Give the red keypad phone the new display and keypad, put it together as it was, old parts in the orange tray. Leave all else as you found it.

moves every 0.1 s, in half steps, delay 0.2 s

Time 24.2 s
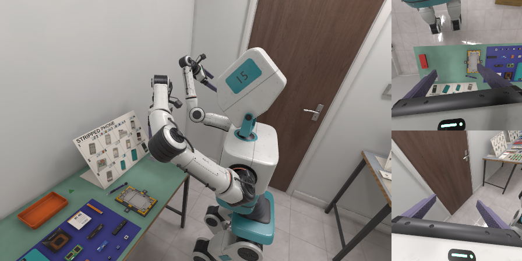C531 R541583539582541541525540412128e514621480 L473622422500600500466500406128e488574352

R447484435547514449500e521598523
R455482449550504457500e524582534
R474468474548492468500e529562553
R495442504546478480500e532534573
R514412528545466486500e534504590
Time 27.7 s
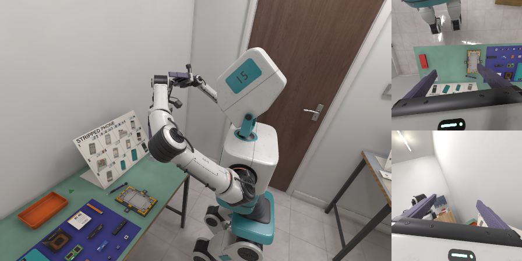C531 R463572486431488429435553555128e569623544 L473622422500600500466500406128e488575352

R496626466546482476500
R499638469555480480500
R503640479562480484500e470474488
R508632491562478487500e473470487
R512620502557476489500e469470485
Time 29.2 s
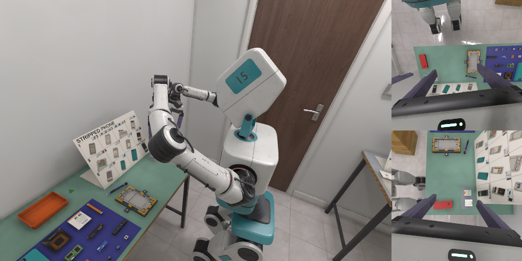C531 R472652492485595472416503554128e550607534 L473621422500600500466500406128e488574352

R516514537524490490500
R515510531519492490500
R510508527517494491500e492488491
R509504521513494494500e497486494
R507502516509496496500
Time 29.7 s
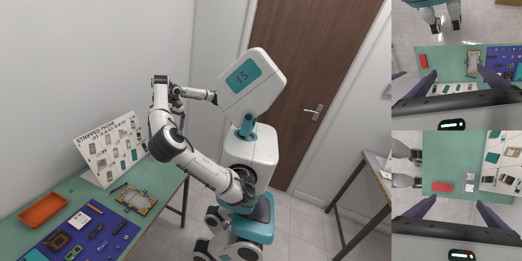C531 R477656502497600493411500547128e548604532 L473622422500600500466500406128e488574352

R506502513506498497500
hold
R500500500503500499500
R500500500
R500500500
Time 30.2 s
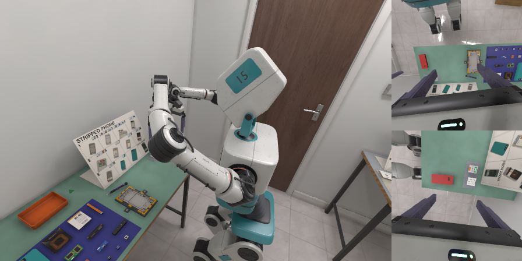C531 R478657506500600500410500544128e548603531 L473622422500600500466500406128e488574352

hold
hold
L499502502
L500506509503500499500
L500512521506500497500
L499520530511500497500
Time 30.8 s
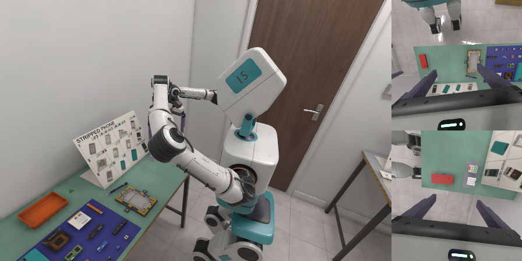C531 R478657506500600500410500544128e548603531 L472622423500600501466501406128e488575352

L499526538515498494500
L499528546517498494500e489516503
L501532556521498491500e486520504
L502536565524496490500e483528506
L503540573527494488500e481532505
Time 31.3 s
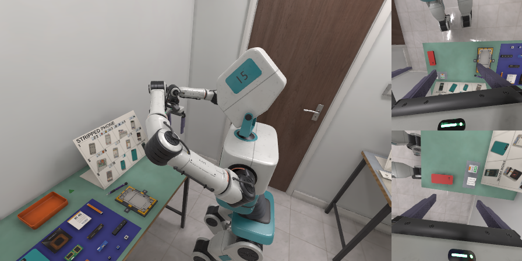C531 R478657506500600500410500544128e548603531 L473629435506599515468516407128e485579353

L506540579530494487500e479536504
L505538585533492486500e476542505
L506534591535490483500e477546508
L506532591539486481500e477550503
L505528593541484480500e478556502
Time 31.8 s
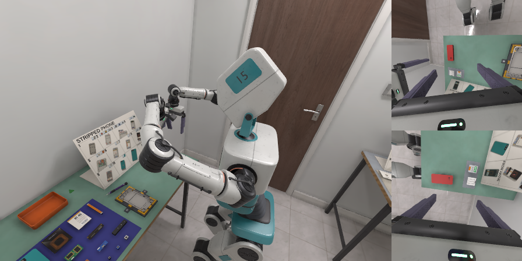C531 R478657506500600500410500544128e548603531 L474640458517589543479546414128e479590356

L503522592542482478500e479560504
L498518589542478475500e482560504
L492512583543476474500
L486510577543472474500
L482504568544470472500
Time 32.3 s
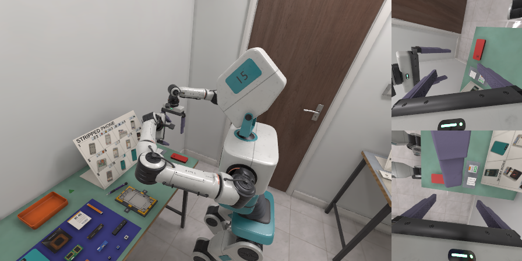C531 R478657506500600500410500544128e548603531 L474646482522561576507577437128e474606357

L481498558544468472500
L477492544540466470500
L478486531539466467500
L478482519540466465500
L475482507539466464500
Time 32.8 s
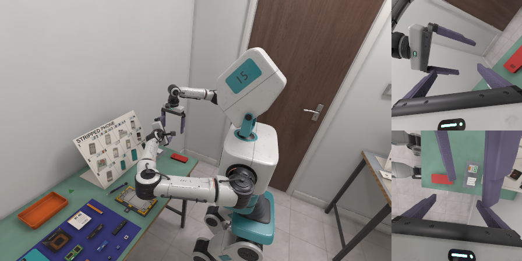C531 R478657506500600500410500544128e548603531 L469645497507522597545586478128e472624357

L472484493534466464500e504540493
L467488481532464463500
L463496472531464465500
L463502463529464466500e508544493
L463508456526464466500e507532495
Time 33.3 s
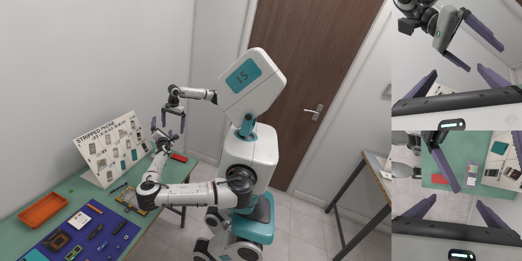C531 R478657506500600500410500544128e548603531 L461642494476492597572565524128e474637355

L465516448525464468500e507530495
L466524442522464469500e508532493
L468528438519466470500e510534494
L472532436518466473500e510530494
L477536434514468476500e510528494
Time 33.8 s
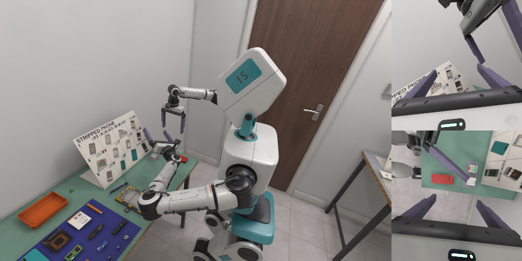C531 R478657506500600500410500544128e548603531 L451647479441485580573532560128e476646353

L482536435513470477500e510526494
L484534438512472479500e509522496
L491532442508474482500e508520498
L496532447507476483500e507518499
L497528452505480487500e505514498
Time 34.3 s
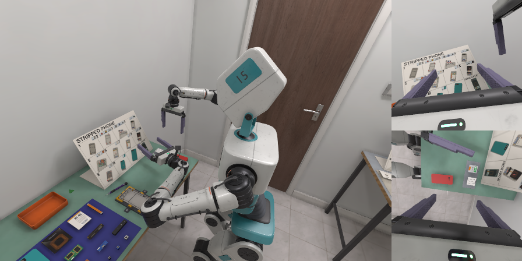C531 R478657506500600500410500544128e548603531 L447657462419493559558509581128e478652351

L498524460504484489500e505512498
L498520467503486490500e505512498
L500514475501488494500e504508500
L503510483502492497500e503506502
L500506491
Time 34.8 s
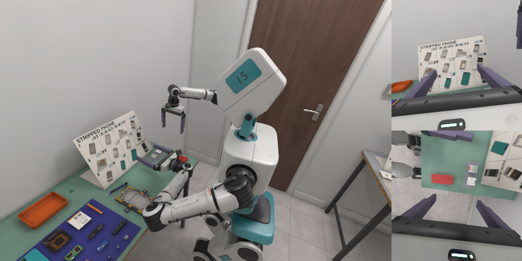C531 R478657506500600500410500544128e548603531 L446663451411499545545501589128e480655350

hold
hold
R488510498500500500491 L501514503498500499481
R473524494500500500471 L502532504498500499460
R457540491 L502550504500500500460
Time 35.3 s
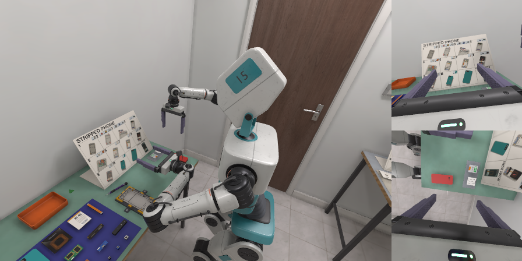C531 R477657505500600500410500544128e547603530 L446665450410500544544500590128e480656350

R444550489500500500460 L502558504500500500460
R434558486499500502473 L502548501500500500460
R430566486499500502480 L502534501500500500460
R442568488 L502518501500500500473
R458564492 L502506501
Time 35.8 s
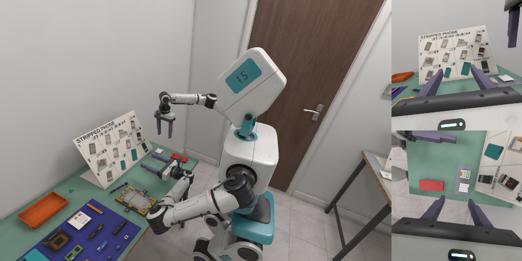C531 R461672502501600499410501544062e534610521 L447678451410500544544500590066e484662352

R477550496
R494536499
R500518500
hold
hold
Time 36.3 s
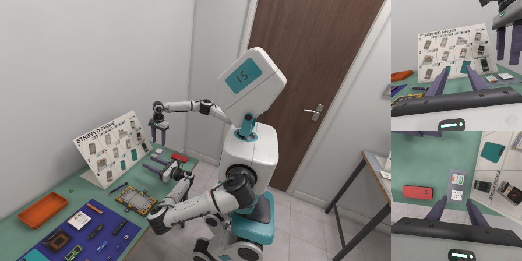C531 R456684501500600499410500544062e529616517 L447679451410500544544500590059e484662352

hold
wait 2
R500514500
R500528500
R502538501
R503544499
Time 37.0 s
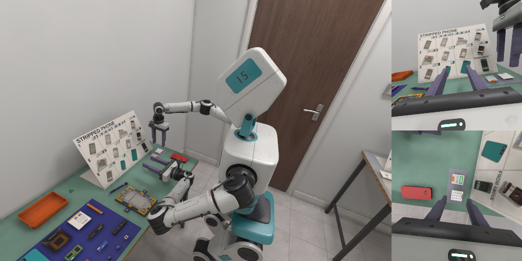C531 R456687501500600499410500544062e529617517 L447679451410500544544500590059e484662352

R503544499500502500500
R501538498
R500530500
R500520500
R500512500
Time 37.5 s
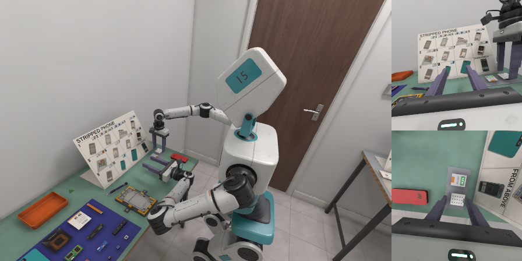C531 R456698501500600500411500545062e529622517 L447679451410500544544500590059e484662352

hold
hold
R500498500500500500497
hold
hold
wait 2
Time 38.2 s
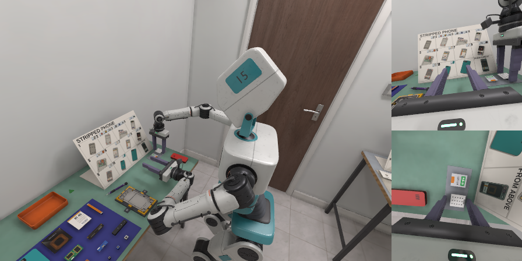C531 R456699501500600500411500545062e529623517 L447679451410500544544500590059e484662352

R500500500502500501497
hold
R500500500500500500497
hold
R500500500500500500497
